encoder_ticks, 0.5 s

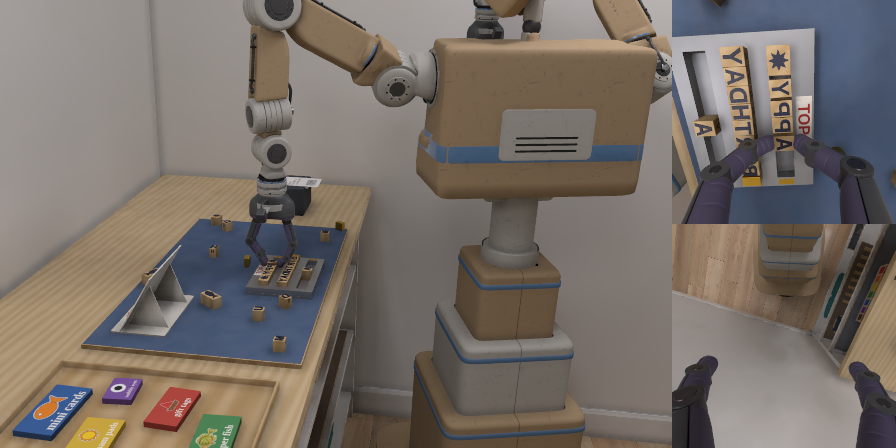R joints 149 -13 -120 76 -59 65 92, 346 -12 351, 0 0 -100, 0 100 0, 126, tips 0 -74 146, 0 74 147. L joints 19 127 -118 129 6 -4 -32, -53 536 42, 0 0 -100, 27 96 0, 15, tips 0 16 146, 0 -15 147. Torso joints 493. Base. Camera -1419 588 629, 93 -12 -35, -12 -99 2
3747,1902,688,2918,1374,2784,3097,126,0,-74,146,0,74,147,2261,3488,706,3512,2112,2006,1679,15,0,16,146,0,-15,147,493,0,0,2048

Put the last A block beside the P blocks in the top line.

3747,1903,688,2919,1374,2784,3097,126,0,-74,146,0,74,147,2255,3502,712,3519,2109,2013,1678,37,0,27,146,0,-28,147,493,0,0,2048
